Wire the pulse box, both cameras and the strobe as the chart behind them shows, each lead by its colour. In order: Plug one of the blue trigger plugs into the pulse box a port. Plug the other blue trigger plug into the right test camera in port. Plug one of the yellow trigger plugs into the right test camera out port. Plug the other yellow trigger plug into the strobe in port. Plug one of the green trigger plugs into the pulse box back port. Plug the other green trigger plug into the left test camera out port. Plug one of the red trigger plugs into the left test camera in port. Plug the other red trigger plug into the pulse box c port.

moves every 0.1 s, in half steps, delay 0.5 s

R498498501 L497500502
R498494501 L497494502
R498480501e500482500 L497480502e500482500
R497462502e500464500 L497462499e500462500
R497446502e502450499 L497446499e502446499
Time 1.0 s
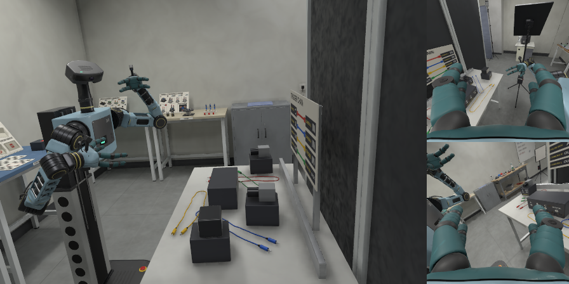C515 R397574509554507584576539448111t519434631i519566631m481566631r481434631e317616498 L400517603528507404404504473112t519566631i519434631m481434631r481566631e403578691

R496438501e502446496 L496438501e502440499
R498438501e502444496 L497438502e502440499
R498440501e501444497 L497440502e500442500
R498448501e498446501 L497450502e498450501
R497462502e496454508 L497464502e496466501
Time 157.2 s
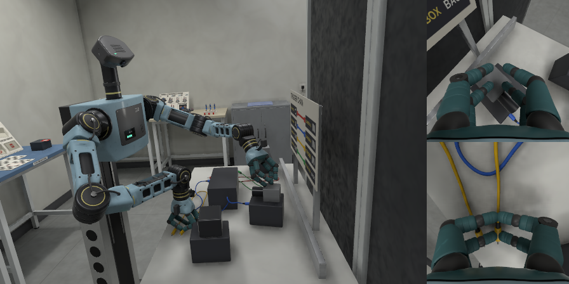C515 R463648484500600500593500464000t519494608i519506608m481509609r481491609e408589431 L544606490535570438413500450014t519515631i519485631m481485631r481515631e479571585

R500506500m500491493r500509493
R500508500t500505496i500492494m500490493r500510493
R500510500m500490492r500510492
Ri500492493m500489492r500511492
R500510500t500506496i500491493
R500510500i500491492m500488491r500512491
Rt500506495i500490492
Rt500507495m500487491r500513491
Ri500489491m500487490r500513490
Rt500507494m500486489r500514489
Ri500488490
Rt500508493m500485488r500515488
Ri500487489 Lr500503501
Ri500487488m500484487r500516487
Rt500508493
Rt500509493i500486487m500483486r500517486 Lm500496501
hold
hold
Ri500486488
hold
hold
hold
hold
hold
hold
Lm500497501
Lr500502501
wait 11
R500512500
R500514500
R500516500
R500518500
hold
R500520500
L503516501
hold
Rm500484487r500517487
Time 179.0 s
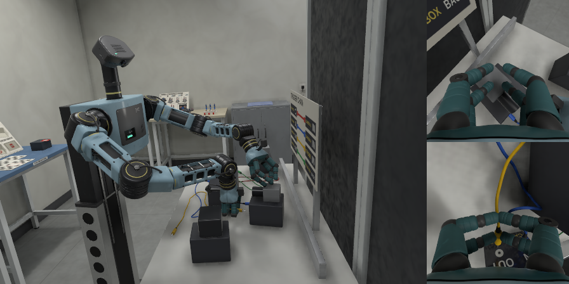C515 R509640495510597524525474593000t519496607i519506607m481510608r481490607e437579446 L544606490535570438413500451014t519515631i519485631m481485631r481515631e479572585

hold
hold
hold
hold
R508500499
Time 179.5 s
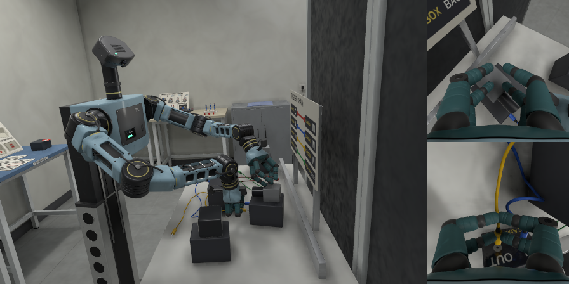C515 R513640495514596523524474593000t519496607i519506607m481510608r481490607e437579447 L544606490535570438413500450014t519515631i519485631m481485631r481516631e479572585

R514500497498498501500 Lr500500501
R519498495
R519498495t500508493i500487489m500486489r500514490 Lm500498501
R519500495t500507495i500489492m500489492r500511493
R518500496t500505497i500492494m500491494r500508495
R514500497t500503498i500495497m500494497r500505497
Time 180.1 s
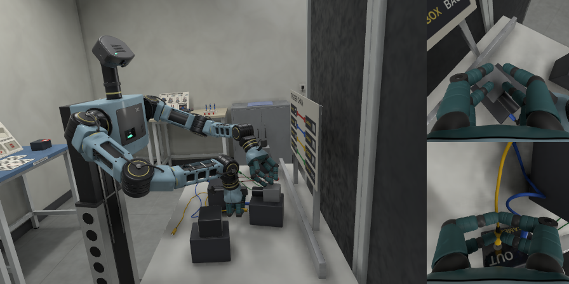C515 R514640495514596523524474593000t519496608i519506607m481510608r481490607e438579448 L544606490535570438413500450014t519515631i519485631m481485631r481516631e479572585

R510500498t500502499i500497498m500497498r500503499 L503516501
R504502501 Lm500499500
R498502501e500494494 Lr500502501
R496502501
hold
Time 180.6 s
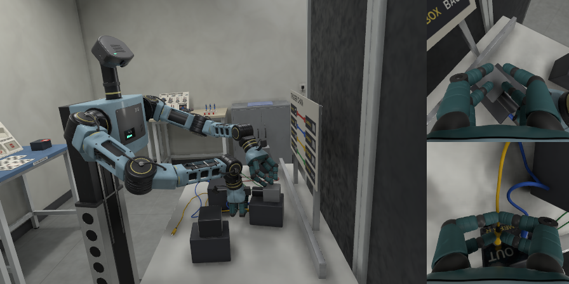C515 R517640494514596522524475594000t519495608i519506608m481510608r481490608e440578450 L544606490535570438413500450014t519515631i519485631m481484631r481514631e479572585

Lm500500501
L501514502r500502501
hold
L501514502
Rt500502498m500497498
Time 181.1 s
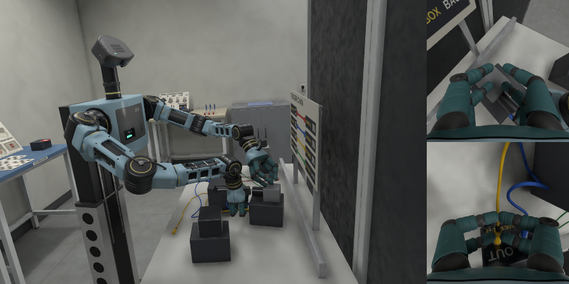C515 R516640494515596522524475594000t519495609i519507609m481511608r481489608e440577450 L544606490535570438413500451014t519515631i519485631m481484631r481515631e479571585

R503500501t500499499i500499498m500499499r500502499
Rt500494500i500504500m500502500r500498500
R503498501t500490500i500508500m500505500r500495500
R499494498500502500500t500490501i500508501m500505501r500495501
R489480498501514497500
R472468493499528492500t500498500
R450462490499548479500 Lm500498501
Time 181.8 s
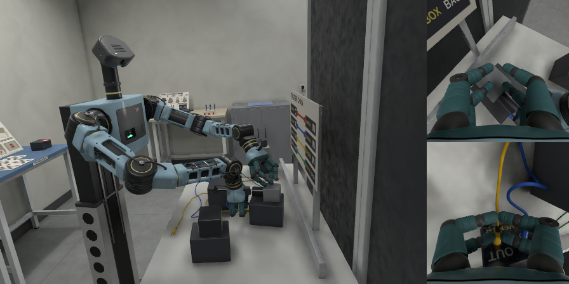C515 R516640494514596522524475594000t519494609i519508608m481511608r481489608e440577449 L544606490535570438413500451014t519515631i519485631m481485631r481515631e479572585

R428466490499562467500r500501500 L498510501r500500501
R411476490505570460500 L492490495
R399484492510572458500 L482468485
R390492491519574465500 L455450465497508499500r500501501
R382494492525572474500 L425440446496518499500m500500499r500500499
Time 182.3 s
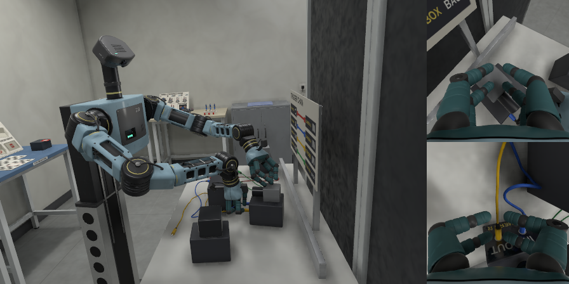C515 R514636493519596520532474591016t519483609i519516609m481516609r481484609e438577446 L544606490535570438413500451014t519515631i519485631m481486631r481516631e479572585

R382496492528568496500r500499500 L403452433493528498500m500501499
R388500490528562520500 L396466425493534498500
R400504489525556544500 L397484420491538499500e491504469
R411508490519552563500 L397492420491540499500
R416510490515552571500 L397500420489542498500
